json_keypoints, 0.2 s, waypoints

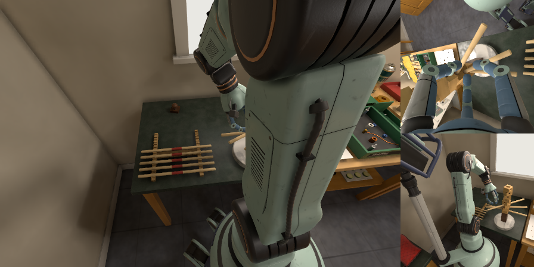R 129 -253 254, -56 -15 -81, 82 -3 -57, 25, tips 0 -20 146, 18 11 147, -18 10 147. Base. Head -52 51. Camera 22 150 682, 39 -49 -78, -79 -62 0
{"arm": {"points": [196.4, -235.1, 351.8, 110.1, -252.4, 267.1, 147.5, -253.8, 241.4], "thumb": [0.0, -20.5, 146.2], "index": [17.7, 10.7, 147.1], "middle": [-18.2, 10.5, 146.9]}, "base": [0.0, 0.0, 0.000], "head": [-0.907, 0.891]}

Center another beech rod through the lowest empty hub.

{"arm": {"points": [220.0, -219.3, 359.3, 136.6, -231.3, 271.0, 174.9, -234.9, 246.9], "thumb": [0.0, -20.9, 145.9], "index": [17.6, 10.7, 147.1], "middle": [-18.2, 10.4, 146.9]}, "base": [-0.1, 0.0, 0.000]}
